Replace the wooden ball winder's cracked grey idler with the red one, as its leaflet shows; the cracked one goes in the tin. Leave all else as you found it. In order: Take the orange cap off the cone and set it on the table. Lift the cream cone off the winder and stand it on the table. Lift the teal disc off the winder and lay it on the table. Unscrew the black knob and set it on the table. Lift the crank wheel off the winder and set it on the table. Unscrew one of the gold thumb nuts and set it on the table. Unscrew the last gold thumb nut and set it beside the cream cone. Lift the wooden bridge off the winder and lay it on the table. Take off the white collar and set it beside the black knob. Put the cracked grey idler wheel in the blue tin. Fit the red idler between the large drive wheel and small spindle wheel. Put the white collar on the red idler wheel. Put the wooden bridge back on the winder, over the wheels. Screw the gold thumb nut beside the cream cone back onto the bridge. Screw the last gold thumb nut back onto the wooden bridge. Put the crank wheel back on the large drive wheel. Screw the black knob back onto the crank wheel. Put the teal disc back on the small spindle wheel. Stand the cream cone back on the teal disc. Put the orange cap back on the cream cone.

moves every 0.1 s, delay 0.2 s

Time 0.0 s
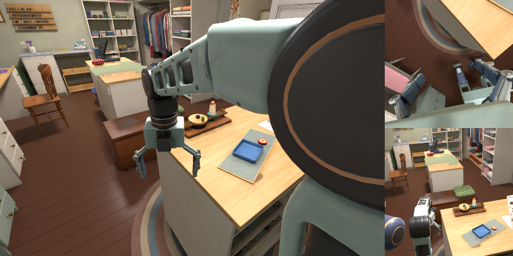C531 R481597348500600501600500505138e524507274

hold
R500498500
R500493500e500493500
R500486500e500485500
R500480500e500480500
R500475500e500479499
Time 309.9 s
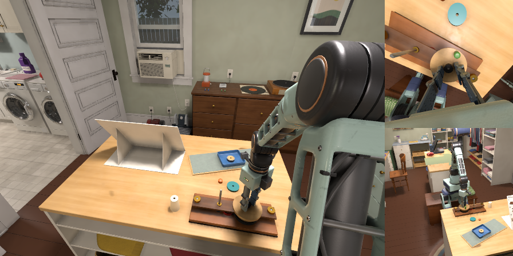C531 R552647362500600500578500562034e542516300

R500500499500488500500
R500500500
hold
hold
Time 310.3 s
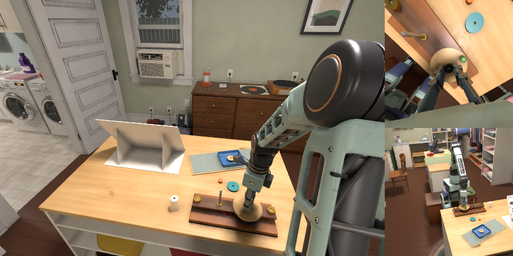C531 R552647362500600501555499583024e545516299

hold
hold
hold
R499500500499512500500
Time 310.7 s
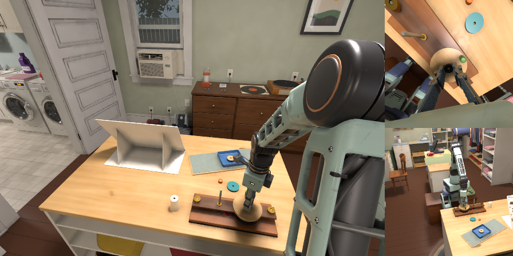C531 R552647362500600501556499583023e545516299

R500500500499525500500
R500500500500535500500
R500500500500542500500
R500500500500545500500
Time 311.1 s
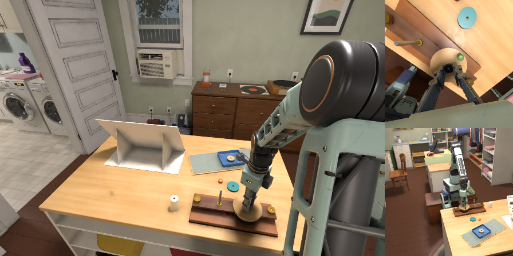C531 R552647362500600500575500566023e544516300

R500500500500545500500
R501500500500545500500
R501500500500546500500
R501500500500546500500
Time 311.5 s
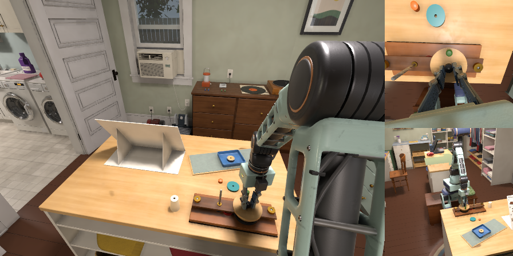C531 R552647362500600500600500496023e539516301

R502500500500546500500
R502500500500546500500
R502500500500544500500
R503500500500537500500
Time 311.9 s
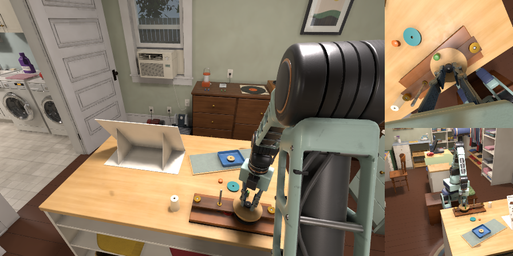C531 R552647362500600500579501439023e536516301

R503500500499529499500
R503500499499525499500
R503500499500525500500
R503500499500525499500
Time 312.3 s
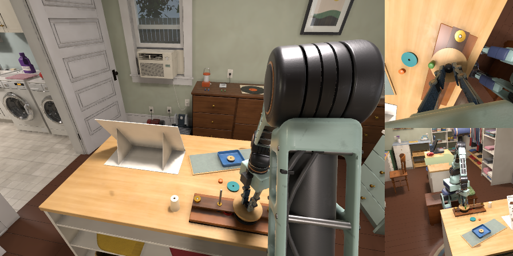C531 R552647362500600500538500407023e532516302

R503500499499524499500
R504500499499519500500
R503499499500513500500
R500500500500496500500
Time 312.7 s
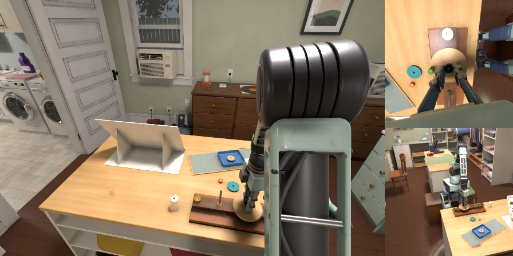C531 R552647362500600500505500400023e530516303

hold
hold
hold
hold
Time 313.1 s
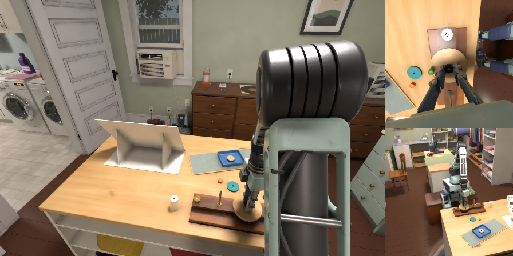C531 R551648362499600500506500400023e530517303

R500500500500500500511
hold
hold
hold
hold
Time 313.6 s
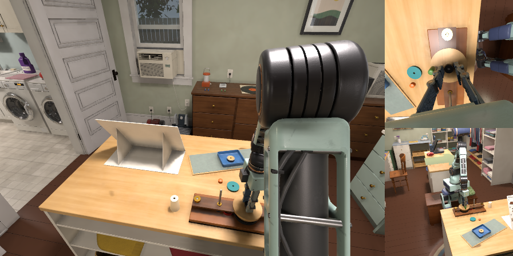C531 R551648362499600500506500400034e530517303

hold
R500494500
R500487500
R500479500
R499473502500500500540
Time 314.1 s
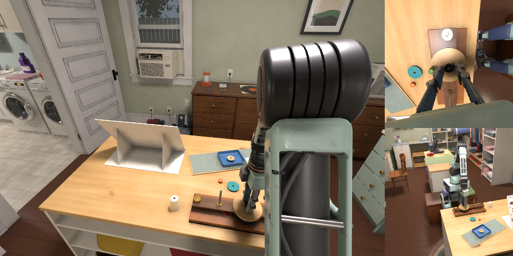C531 R551645362499600500506500400034e530516301

R498469511500502499500
R497471523500504499500
R496485540500506500500
R495501552499509500500
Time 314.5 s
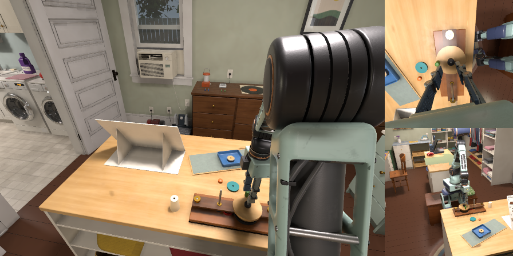C531 R551632367500600501503501400053e529514297

R494518556499510500500
R494530551500508500500
R495540542501507500500
R496547532502505500500
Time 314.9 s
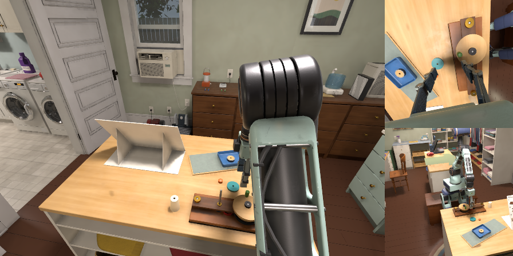C531 R548636387500600499491499400074e527522311

R498543519502503500500
R500534509
R500522503
R500512500
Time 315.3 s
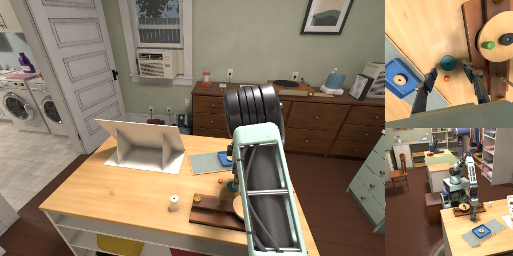C531 R547654399500600499485499401074e525536327

R500506499
R500504499
hold
R501501500
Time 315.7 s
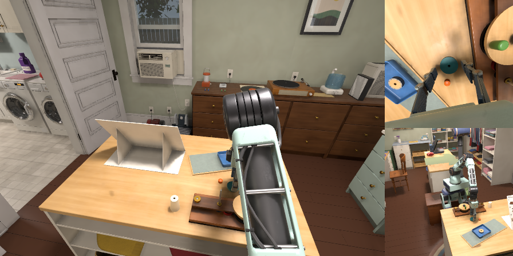C531 R547659399500600500485500401074e526539330

hold
hold
hold
R499506500
R499512500
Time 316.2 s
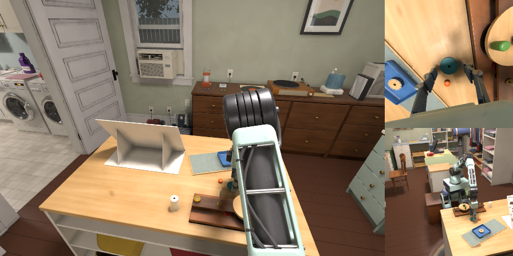C531 R547659399500600501485501401074e526539330

R500512500
R500508500
R500504500
R500503500
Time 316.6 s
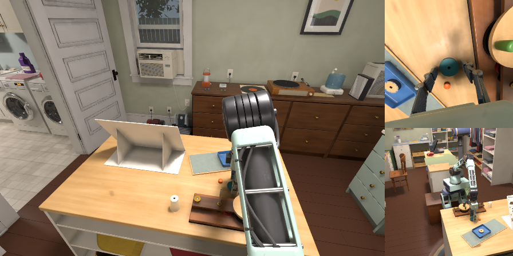C531 R547663399500600500485500401074e526541332

hold
R500500500500501500471
hold
R499500500500500500500
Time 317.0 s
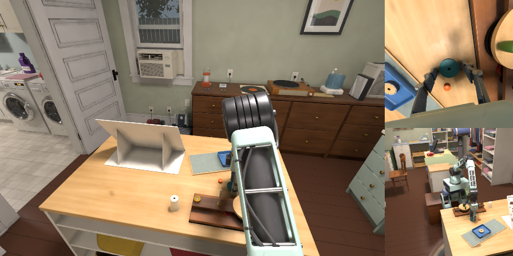C531 R547664399500600500485500401074e526542332

hold
R500500500
hold
hold
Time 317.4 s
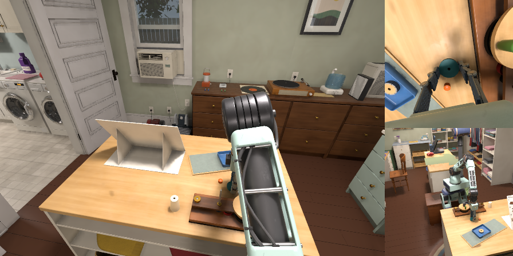C531 R547664399500600500484500401057e526542332

hold
hold
hold
R500491500
R499479499
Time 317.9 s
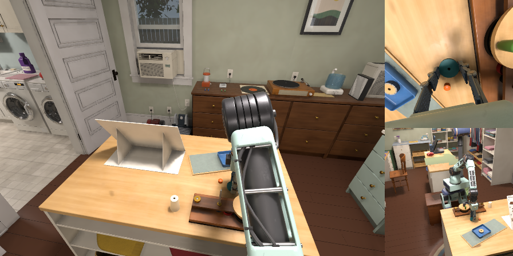C531 R547664399500600500484500401056e526542332

R496463494
R491453487
R485450479
R480454471
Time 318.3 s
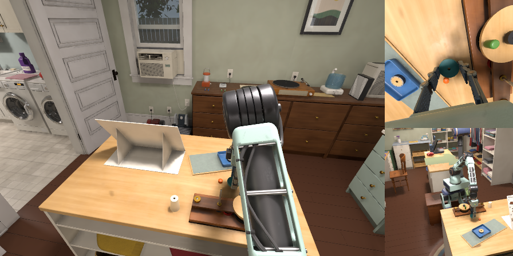C531 R546653397500600501484501401056e525537327

R477460465
R474464462
R473470459
R472476459
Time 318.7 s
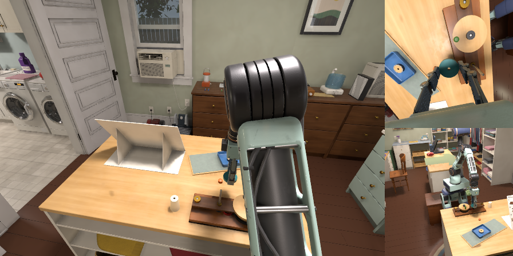C531 R535631382500600502484502401056e521519305

R478489467
R485501478
R493507489
R498507496
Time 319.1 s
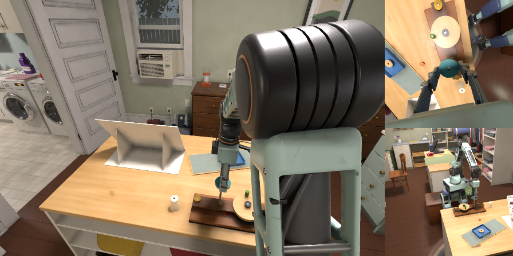C531 R526626367500600501484501401056e521512291

R500506500
R500504501
hold
hold
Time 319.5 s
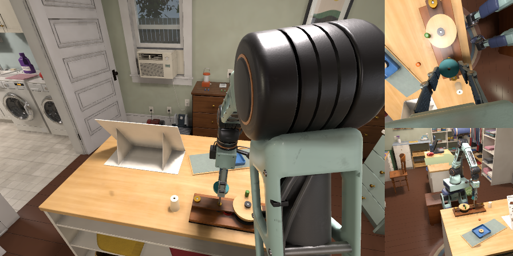C531 R525628366500600500484500401056e521512292

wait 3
R500501500
R501502499
R501504499
R501505499
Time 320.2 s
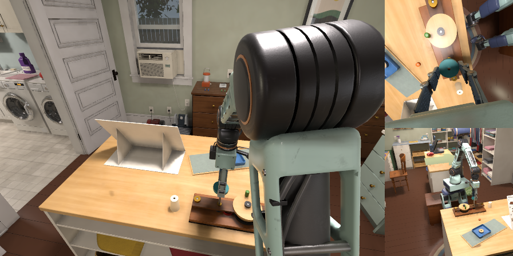C531 R525629366500600500484500401056e521512292

R500505500
R500505500
R500504500
hold
